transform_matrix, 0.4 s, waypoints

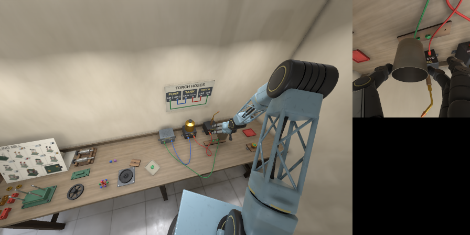R 772 -14 984, 46 7 -88, -14 99 0, 84, tips 0 -58 176, 30 97 176, 0 49 178, -30 96 176. Base. Head 15 45. Camera 19 225 1814, 68 19 -71, 26 -96 0
matrix: -0.875 -0.138 0.465 0.772 -0.121 0.990 0.065 -0.014 -0.469 0.001 -0.883 0.984; gripper: 0.084; thumb: 0.000 -0.058 0.176; index: 0.030 0.097 0.176; middle: 0.000 0.049 0.178; ring: -0.030 0.096 0.176
base: 0.000 0.000 0.000
head: 0.268 0.784

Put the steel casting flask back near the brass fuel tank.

matrix: -0.866 -0.199 0.458 0.693 -0.176 0.980 0.094 0.111 -0.468 0.001 -0.884 0.982; gripper: 0.069; thumb: 0.000 -0.048 0.176; index: 0.030 0.096 0.176; middle: 0.000 0.034 0.177; ring: -0.030 0.095 0.176
